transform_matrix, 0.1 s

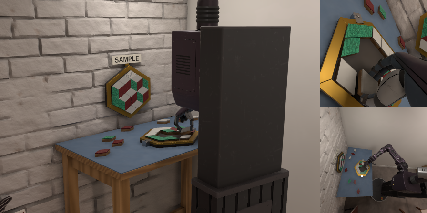R 457 -232 51, -1 -20 -98, 76 64 -14, 32, tips 13 16 105, 20 61 105, 6 60 106, -8 34 50, -18 34 46. Base. Camera -828 720 494, 82 -53 -21, -54 -84 0
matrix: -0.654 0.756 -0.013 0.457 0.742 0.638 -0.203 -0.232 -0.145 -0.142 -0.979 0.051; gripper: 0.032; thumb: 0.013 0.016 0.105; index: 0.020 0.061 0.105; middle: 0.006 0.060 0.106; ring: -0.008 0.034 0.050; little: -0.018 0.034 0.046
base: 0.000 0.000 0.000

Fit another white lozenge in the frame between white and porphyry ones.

matrix: -0.654 0.756 -0.018 0.452 0.743 0.638 -0.201 -0.227 -0.141 -0.145 -0.979 0.047; gripper: 0.017; thumb: 0.014 0.023 0.104; index: 0.019 0.057 0.105; middle: 0.005 0.056 0.105
